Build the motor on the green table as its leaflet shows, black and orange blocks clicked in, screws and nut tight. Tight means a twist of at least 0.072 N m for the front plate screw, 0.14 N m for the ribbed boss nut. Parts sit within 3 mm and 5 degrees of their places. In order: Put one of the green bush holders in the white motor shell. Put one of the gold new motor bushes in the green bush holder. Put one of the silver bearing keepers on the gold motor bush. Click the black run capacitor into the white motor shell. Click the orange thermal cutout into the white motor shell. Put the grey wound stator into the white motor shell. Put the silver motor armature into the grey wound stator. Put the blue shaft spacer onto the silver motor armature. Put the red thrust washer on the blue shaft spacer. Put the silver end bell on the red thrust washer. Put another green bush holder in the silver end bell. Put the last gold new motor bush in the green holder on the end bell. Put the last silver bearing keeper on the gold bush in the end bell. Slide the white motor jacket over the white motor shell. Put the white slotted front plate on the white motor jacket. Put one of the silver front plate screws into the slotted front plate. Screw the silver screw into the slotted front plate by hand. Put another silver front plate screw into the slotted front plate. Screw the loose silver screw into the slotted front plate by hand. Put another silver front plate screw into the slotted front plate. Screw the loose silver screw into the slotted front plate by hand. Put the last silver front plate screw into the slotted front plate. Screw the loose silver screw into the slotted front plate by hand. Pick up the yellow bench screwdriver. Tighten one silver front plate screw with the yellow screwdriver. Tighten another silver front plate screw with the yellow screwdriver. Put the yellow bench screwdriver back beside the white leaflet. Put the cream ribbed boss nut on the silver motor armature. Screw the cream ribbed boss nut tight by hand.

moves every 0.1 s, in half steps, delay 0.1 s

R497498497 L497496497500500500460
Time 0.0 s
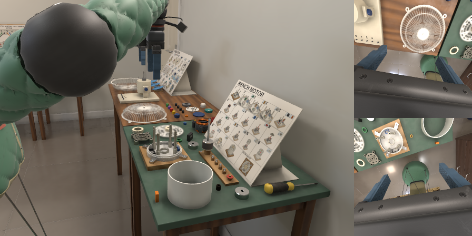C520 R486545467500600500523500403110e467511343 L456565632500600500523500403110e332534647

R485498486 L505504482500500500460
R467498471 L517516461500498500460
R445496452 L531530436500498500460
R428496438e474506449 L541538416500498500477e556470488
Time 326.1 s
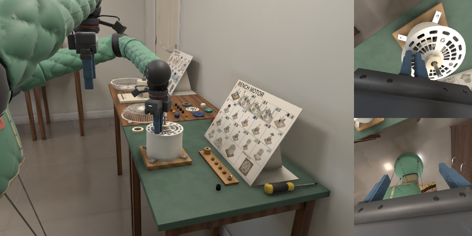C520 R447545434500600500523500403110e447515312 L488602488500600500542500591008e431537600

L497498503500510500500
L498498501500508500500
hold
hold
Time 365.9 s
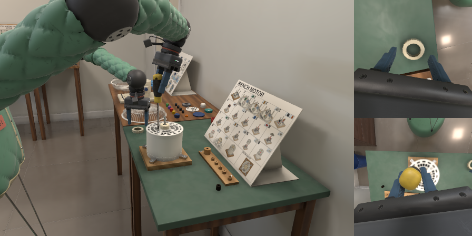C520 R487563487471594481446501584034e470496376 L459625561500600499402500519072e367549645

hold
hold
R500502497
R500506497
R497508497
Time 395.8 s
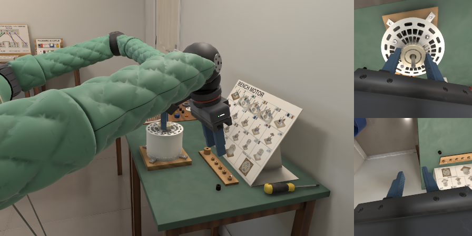C520 R529577405524596511460499592040e442536297 L493600498500600500525500597052e426537606

L500496503500618500500e512526495
L500496503500592500500
L498496501500548500500
hold
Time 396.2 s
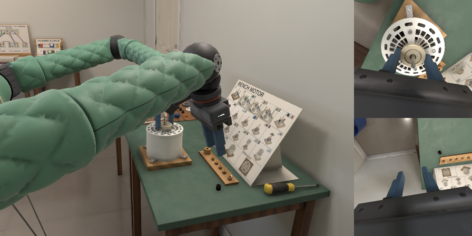C520 R529577405524596511460499592040e442536297 L493600498500600500577500564052e427541606

hold
hold
L498496501500500500510
hold
hold
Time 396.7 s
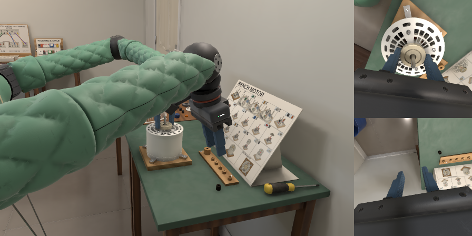C520 R529577405524596511460499592040e442536297 L493600498500600500578500563063e427541606

hold
L497498503500474500500e506496492
L497498503499430498500
L496496501499396498500e502486493
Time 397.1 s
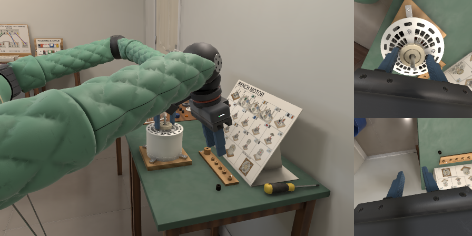C520 R529577405524596511460499592040e442536297 L494600499500600500562500578062e427539606

L497498500500386500500
L498496501500384500500e505482488
L498498501500384500500
L498496501500384500500e504480489
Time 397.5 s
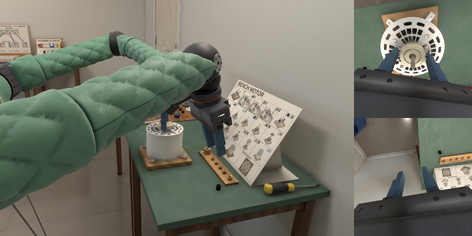C520 R529577405524596511460499592040e442536297 L494600498500600500484500599062e426535605

L496498501500384500500
L498496501500382500500e502478490
L497498503500382500500
L498496501500384500500e504478486
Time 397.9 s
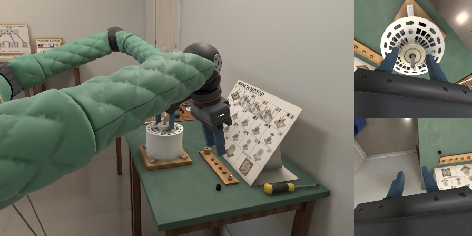C520 R529577405524596511460499592040e442536297 L494600498500600500416500554062e425529604

L496496501500386500500
L497496500500384500500e502474485
L498498501500382500500
L498496501500384500500e502476485
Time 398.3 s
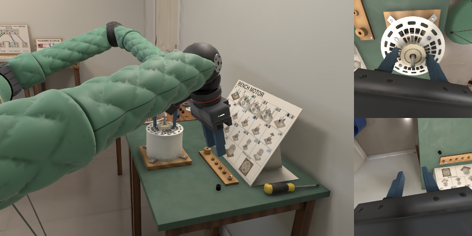C520 R529577405524596511460499592040e442536297 L493600498500600500403500475062e424523602

L497496503500384500500
L497496503500384500500e503472482
L497498500500384500500
L497496500500384500500e503470479
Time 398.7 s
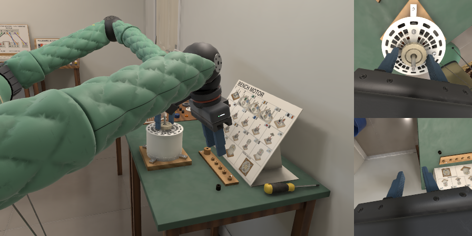C520 R529577405524596511460499592040e442536297 L493600498500600500454500411062e423516600

L498496501500384500500
L497496503500384500500e502468477
L497498503500382500500
L498496501502386499500e502464472
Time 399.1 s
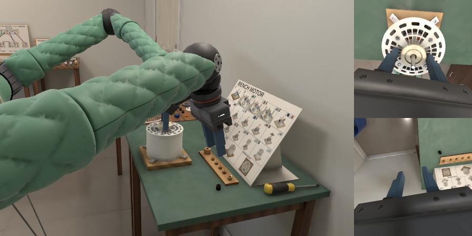C520 R529577405524596511460499592040e442536297 L493600499500600500534500406062e421508596

L498496501499384498500
L497496500499384498500e499462469
L496498501500384500500
L497496500500384500500e501458459
